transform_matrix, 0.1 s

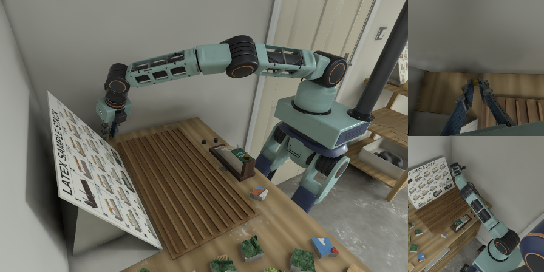R 720 -338 39, 13 -44 -89, -96 -27 -1, 16. Base. Camera 832 460 533, -47 -69 -55, -85 52 7
matrix: 0.240 -0.962 0.130 0.720 -0.857 -0.273 -0.436 -0.338 0.455 -0.007 -0.890 0.039; gripper: 0.016
base: 0.000 0.000 0.000

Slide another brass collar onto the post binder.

matrix: 0.239 -0.963 0.123 0.707 -0.859 -0.269 -0.435 -0.324 0.453 -0.002 -0.892 0.073; gripper: 0.009
